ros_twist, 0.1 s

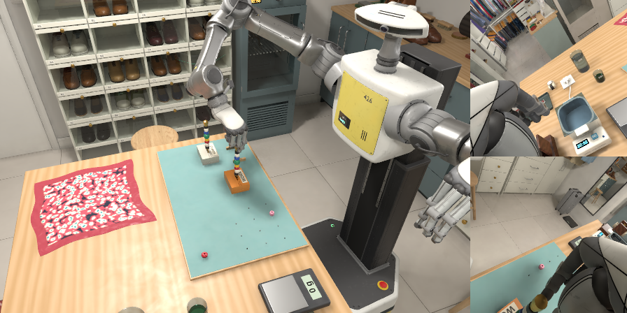R 531 -78 172, 1 0 -100, -31 95 0, 9, tips 16 32 134, 19 65 136, 7 49 68, -11 47 60. L 399 545 416, 0 0 -100, -100 0 0, 104, tips 9 10 133, 25 -112 135, 6 -113 135, -11 -113 131. Base. Camera 911 792 888, -31 -72 -62, -92 40 -1

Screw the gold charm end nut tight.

right_twist: {linear: {x: -0.001, y: 0.005, z: 0.008}, angular: {x: 0.07, y: -0.01, z: 1.98}}
right_gripper: {position: 0.015}
right_thumb: {thumb_x: 0.000, thumb_y: 0.000, thumb_z: 0.000}
right_index: {index_x: -0.010, index_y: 0.007, index_z: 0.001}
right_middle: {middle_x: 0.000, middle_y: -0.010, middle_z: 0.040}
right_ring: {ring_x: 0.000, ring_y: -0.010, ring_z: 0.030}
left_twist: {linear: {x: -0.001, y: 0.004, z: -0.001}, angular: {x: 0.00, y: 0.00, z: 0.00}}
left_gripper: {position: 0.104}
left_thumb: {thumb_x: 0.000, thumb_y: 0.000, thumb_z: 0.000}
left_index: {index_x: 0.000, index_y: 0.000, index_z: 0.000}
left_middle: {middle_x: 0.000, middle_y: 0.000, middle_z: 0.000}
left_ring: {ring_x: 0.000, ring_y: 0.000, ring_z: 0.000}
cmd_vel: {linear: {x: 0.000, y: 0.000}, angular: {z: 0.00}}
